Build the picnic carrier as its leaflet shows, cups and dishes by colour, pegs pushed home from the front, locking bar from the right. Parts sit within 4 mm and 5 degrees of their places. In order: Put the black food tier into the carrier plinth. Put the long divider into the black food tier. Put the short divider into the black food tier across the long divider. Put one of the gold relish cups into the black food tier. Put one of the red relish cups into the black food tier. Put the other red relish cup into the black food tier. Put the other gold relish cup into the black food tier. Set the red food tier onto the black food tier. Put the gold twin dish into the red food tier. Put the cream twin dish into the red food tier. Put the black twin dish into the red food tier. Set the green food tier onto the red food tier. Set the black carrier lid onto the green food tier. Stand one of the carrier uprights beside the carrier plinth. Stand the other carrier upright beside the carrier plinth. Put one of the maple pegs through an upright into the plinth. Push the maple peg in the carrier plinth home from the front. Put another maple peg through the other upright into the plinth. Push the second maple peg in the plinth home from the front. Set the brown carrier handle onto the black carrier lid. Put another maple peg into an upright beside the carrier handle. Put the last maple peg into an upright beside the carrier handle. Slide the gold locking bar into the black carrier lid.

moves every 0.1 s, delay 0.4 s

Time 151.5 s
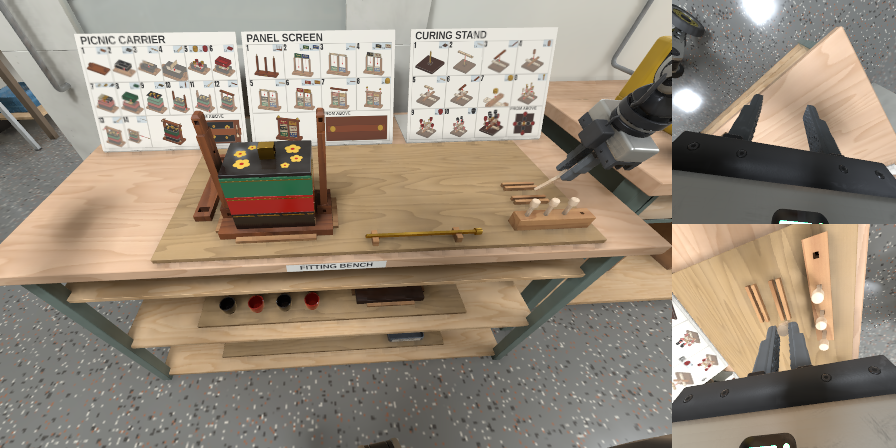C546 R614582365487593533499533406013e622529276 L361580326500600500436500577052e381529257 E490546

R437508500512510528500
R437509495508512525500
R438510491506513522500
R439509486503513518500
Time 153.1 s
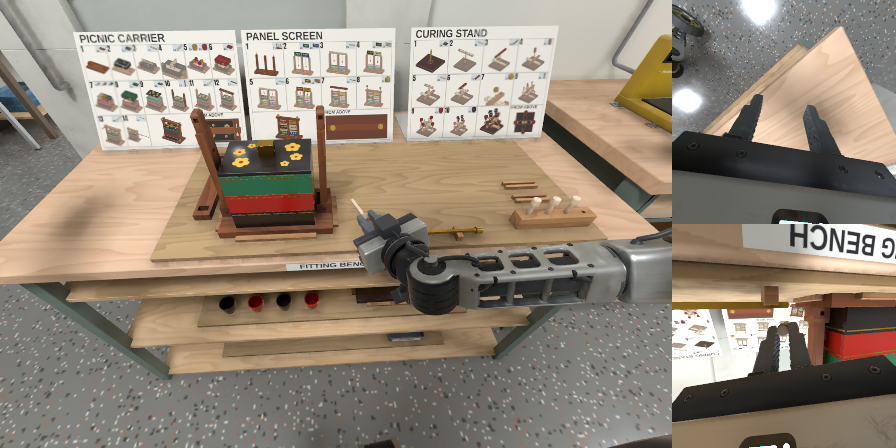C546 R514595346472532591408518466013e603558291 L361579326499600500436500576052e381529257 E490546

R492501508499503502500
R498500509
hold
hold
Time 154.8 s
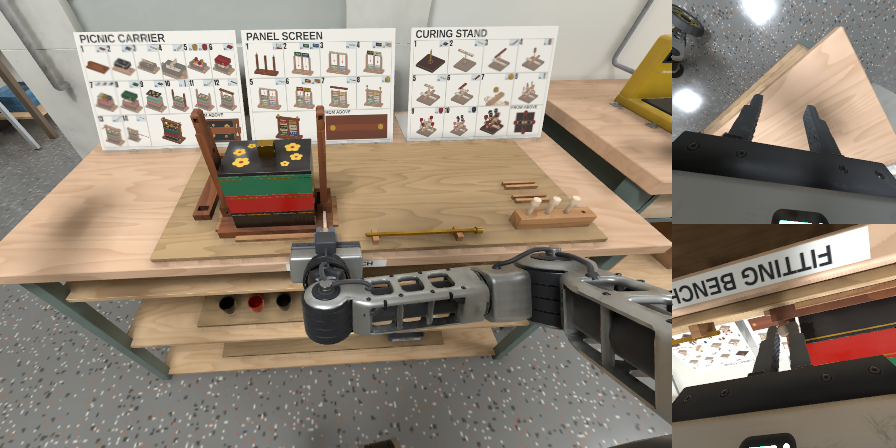C546 R497599342496535594400500496013e571576296 L361579326499600500436500576052e381529257 E490546

R500500509
R501499512
R501499513
R502499513
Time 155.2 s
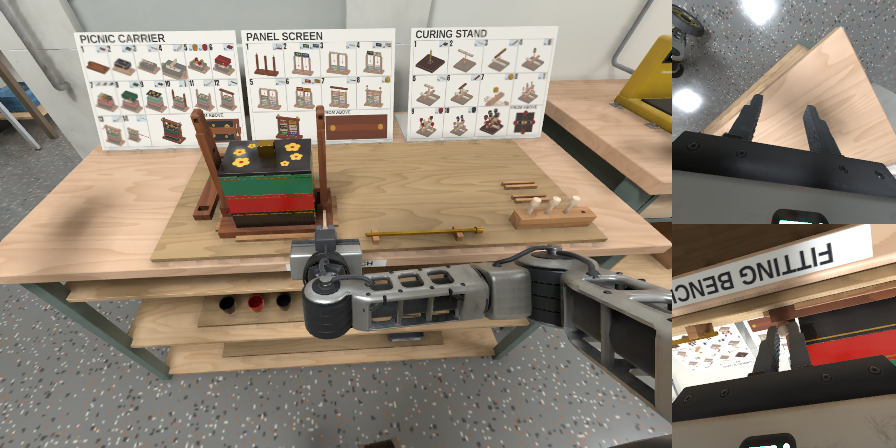C546 R497599344496536593400500495013e571575296 L361579326499600500436500576052e381529257 E490546

R502499512
hold
hold
R501499508
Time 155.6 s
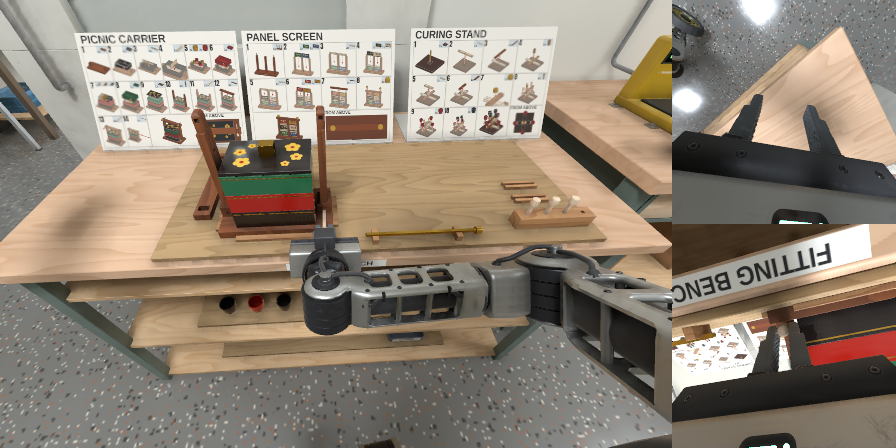C546 R497599344495537593400500495013e571575297 L361579326499600500436500576052e381529257 E490546

R500499504501500500500
R500500500500500500500
R500500497
R500500497500499501500
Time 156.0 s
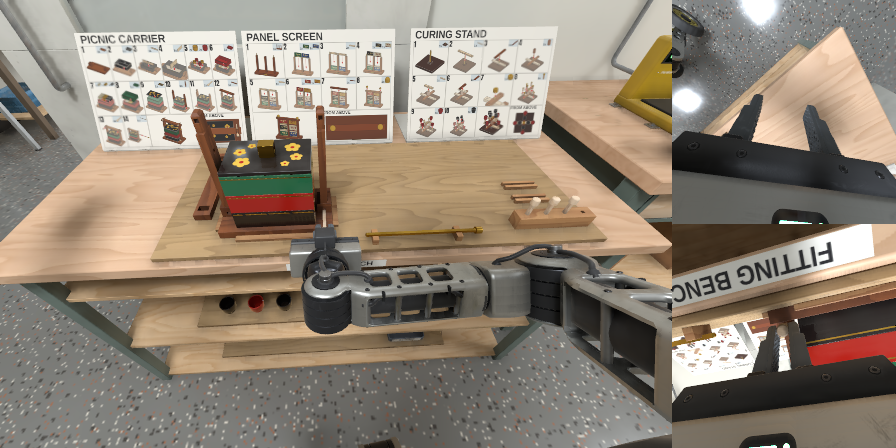C546 R497599345495537593400500495013e571575297 L361579326499600500436500576052e381529257 E490546

R500500497501498501500
R501499499501498501500
R501499499501498502500
R501499500
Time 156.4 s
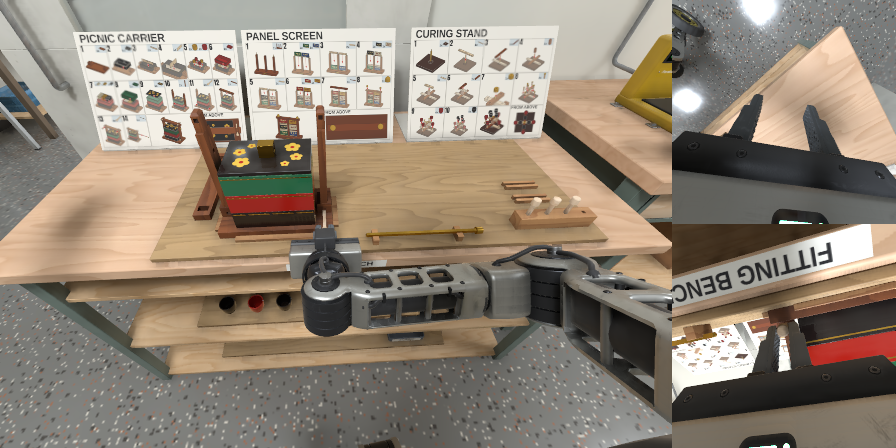C546 R497599343495537593400500495013e571575296 L361579326500600500436500576052e381529257 E490546

hold
hold
R499500501500501501500
R499499502501501502500
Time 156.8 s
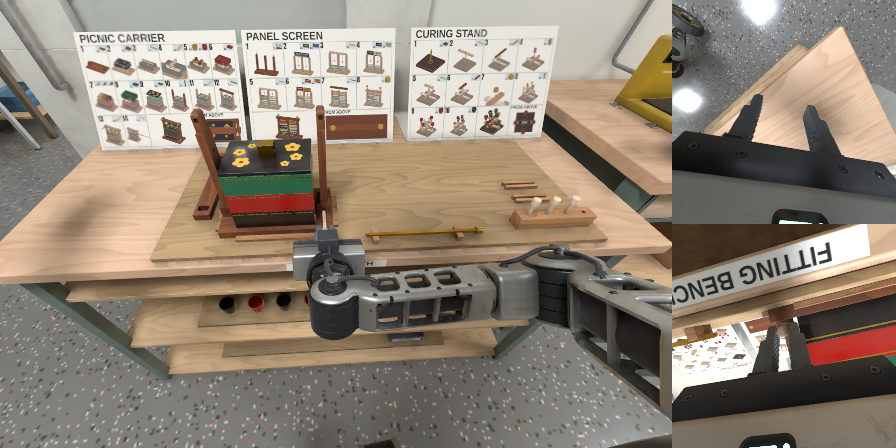C546 R497599343492536593400498492013e574575296 L361579326499600500436500576052e381529257 E490546

R500500503501501502500
R500500504
R500500505
R500500505
R500500504
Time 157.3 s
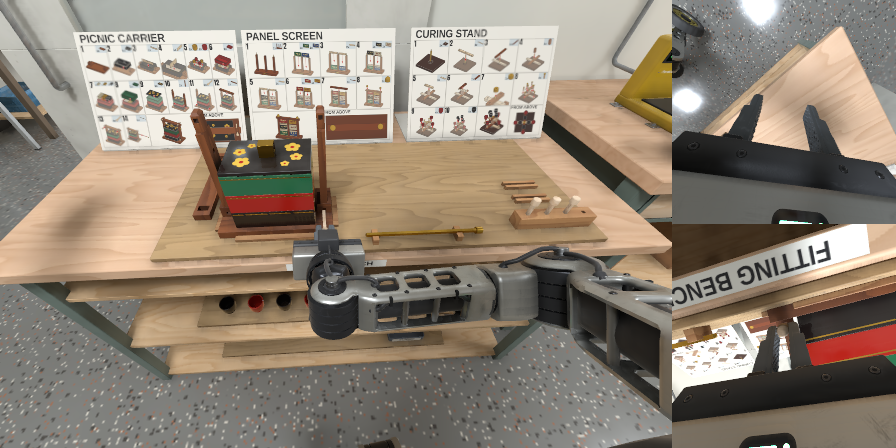C546 R497599343492535593400496493013e573575296 L361579326499600500436500577052e381529257 E490546

R500500502
hold
hold
R500500502500500501500
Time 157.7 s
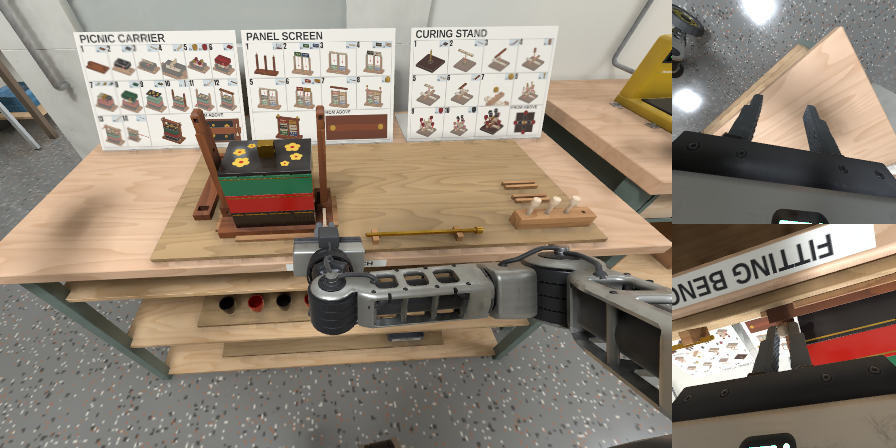C546 R497599346492535593400495493013e573575296 L361579326499600500436500576052e381529257 E490546

R500500505
R500501507
R499501509500500501500
R499500513
R499499517
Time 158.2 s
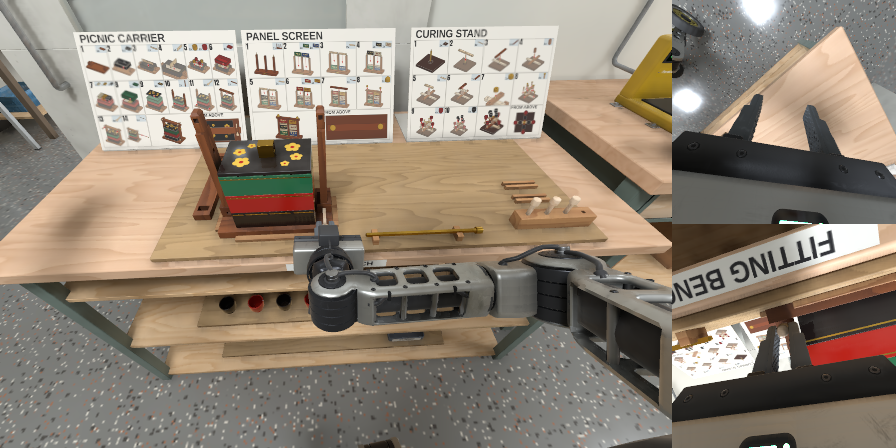C546 R497599346492535593400494494013e573575296 L361579326499600500436500576052e381529257 E490546

R499499516
R499500511
R500500506
R500500502500500500510
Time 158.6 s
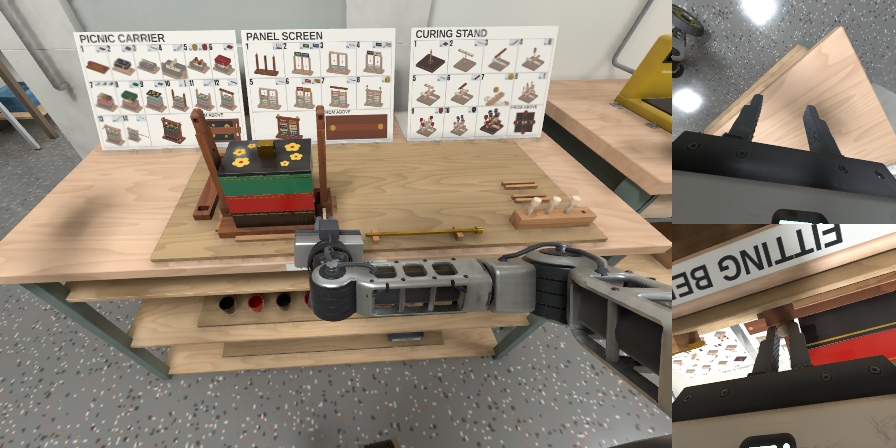C546 R497599351492535593400494494013e573574297 L361579326499600500436500576052e381529257 E490546

R500500500500500500505
hold
hold
R500500498
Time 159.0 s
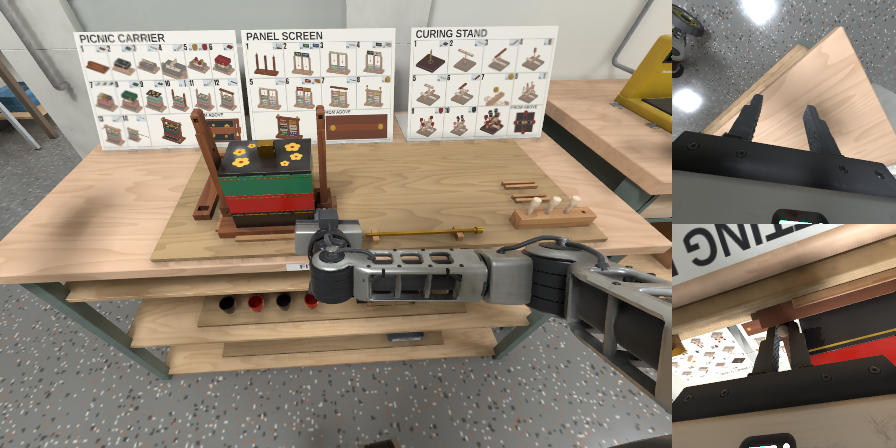C546 R496599356491535593400493493013e573573298 L361579326499600500436500577052e381529257 E490546

R501500487
R502501477
R501501482
R500500494
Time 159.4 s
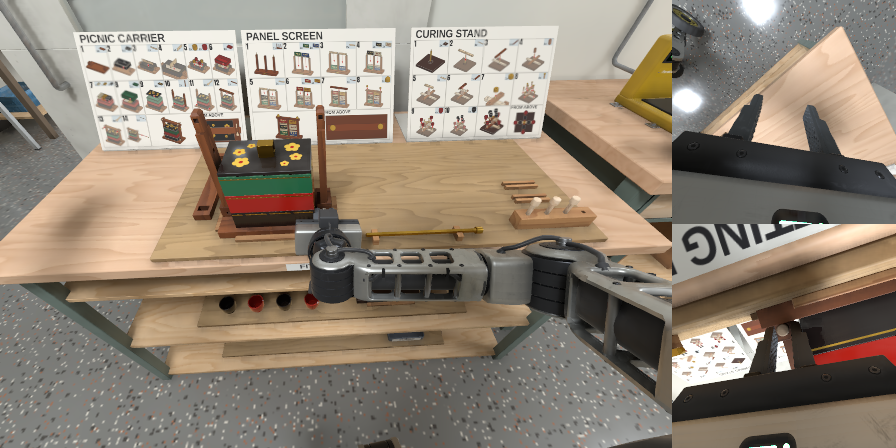C546 R496599356491535593400493493018e573573298 L361579326499600500436500576052e381529257 E490546

hold
R500500500500500500482
hold
hold
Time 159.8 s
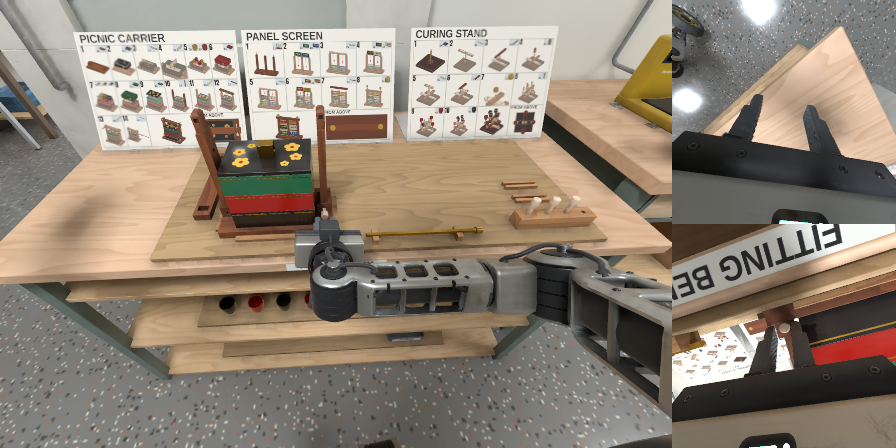C546 R497599349491535593400493493018e573575296 L361579326499600500436500576052e381529257 E490546

hold
R500500502
R500500508
R499500515
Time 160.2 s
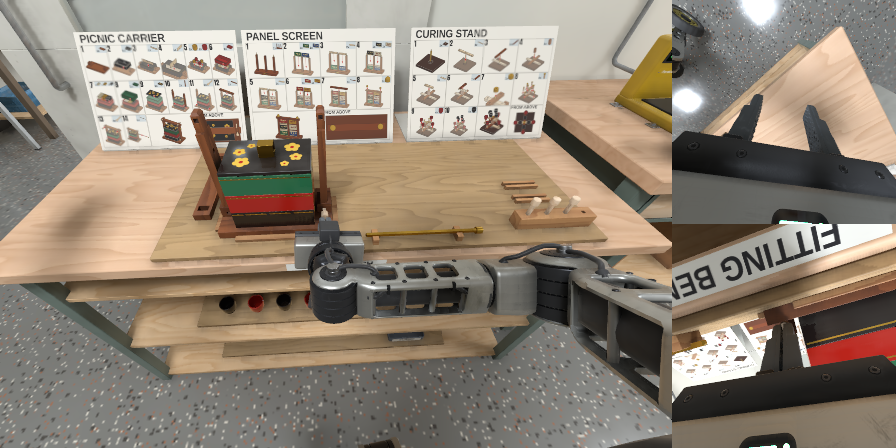C546 R497599349492535593400493493000e573575296 L361579326499600500436500576052e381529257 E490546

R499500516
R499500512
R500500507
hold
